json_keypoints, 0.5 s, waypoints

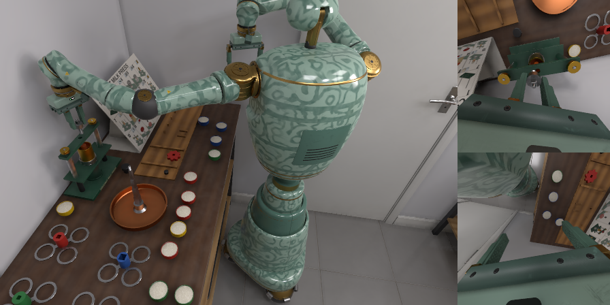R 236 158 374, 0 -1 -100, 0 100 -1, 110. L 139 786 264, 0 -1 -100, -63 78 0, 28. Base. Camera -792 538 892, 71 -23 -67, -28 -96 4
{"right": {"points": [236.3, 160.2, 494.0, 236.1, 93.4, 374.9, 236.2, 223.4, 373.0]}, "left": {"points": [139.9, 787.4, 384.2, 124.3, 805.0, 264.1, 154.5, 767.9, 264.3]}, "base": [0.0, 0.0, 0.000]}

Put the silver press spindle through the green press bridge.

{"left": {"points": [135.0, 796.3, 370.7, 127.7, 803.5, 250.6, 141.3, 787.2, 250.7]}, "base": [0.1, -0.1, 0.000]}
